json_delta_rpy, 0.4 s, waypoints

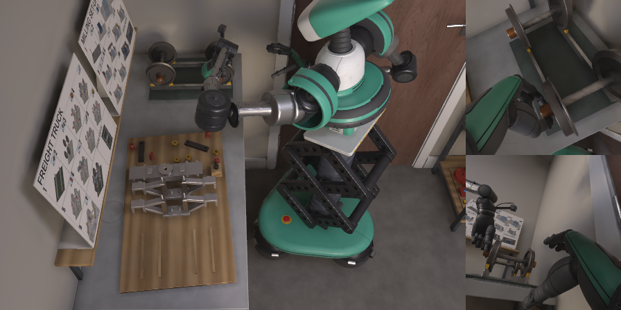R 363 -97 47, 70 69 -15, 29 -9 95, 96, tips 15 -12 123, 21 106 124, 4 106 125, -13 107 122, -28 104 102. L 457 130 86, -9 -45 -89, -76 -54 35, 11, tips 14 -29 124, 15 -65 125, 7 -45 63, -10 -43 56, -22 -42 51. Base. Camera -364 1139 1299, 37 -49 -79, -80 -59 -1

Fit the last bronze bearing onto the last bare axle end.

{"right": {"position": {"x": 0.2, "y": -0.3, "z": -0.1}, "thumb": {"thumb_x": 0.0, "thumb_y": 0.1, "thumb_z": 0.0}, "index": {"index_x": 0.0, "index_y": -0.1, "index_z": 0.0}, "middle": {"middle_x": 0.0, "middle_y": -0.1, "middle_z": 0.0}, "ring": {"ring_x": 0.0, "ring_y": -0.1, "ring_z": 0.0}, "little": {"little_x": 0.0, "little_y": -0.1, "little_z": 0.0}}, "left": {"position": {"x": 0.5, "y": -1.0, "z": 0.6}, "rotation": {"roll": -0.1, "pitch": -0.1, "yaw": -0.1}, "grip": 0.16, "thumb": {"thumb_x": -0.2, "thumb_y": 3.2, "thumb_z": 0.1}, "index": {"index_x": 0.1, "index_y": -3.3, "index_z": 0.3}, "middle": {"middle_x": 0.0, "middle_y": 0.0, "middle_z": -0.1}, "ring": {"ring_x": -0.1, "ring_y": -0.2, "ring_z": -0.1}, "little": {"little_x": 0.4, "little_y": 0.0, "little_z": -0.1}}, "base": {"forward": 0.2, "left": -0.1, "turn_left": 0.0}}
